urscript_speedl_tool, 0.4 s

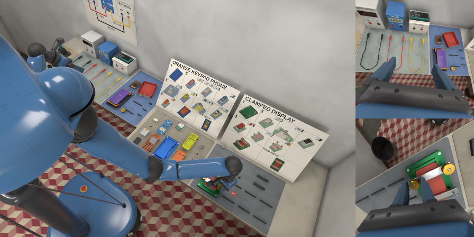R 279 1022 380, 0 100 0, -63 0 77, 32. L -487 850 958, 41 77 50, 78 0 -63, 94. Base. Camera 1879, 6 80 60, 100 -8 0

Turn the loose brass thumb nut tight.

speedl(in_tool([0.000, 0.001, -0.001, -0.01, -0.01, -2.19]), a=5) # right
rq_move(169) # right
speedl(in_tool([0.000, 0.000, 0.000, 0.00, 0.00, 0.00]), a=5) # left
rq_move(0) # left
set_base([0.000, 0.000, 0.000])
